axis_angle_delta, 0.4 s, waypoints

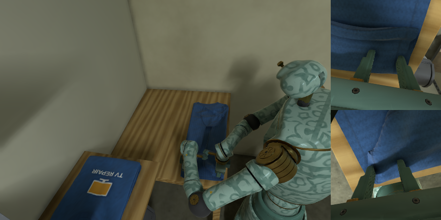R 312 159 27, 10 -3 -99, 41 -91 7, 40. L 458 247 18, 10 1 -100, -42 91 -3, 39. Base. Camera 34 758 1042, 55 -53 -64, -76 -64 -12

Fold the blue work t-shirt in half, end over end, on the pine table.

right position: 0.1 0.0 -0.5
left position: 0.0 -0.1 -0.3; gripper: 4.2
base: 0.0 0.0 0.0
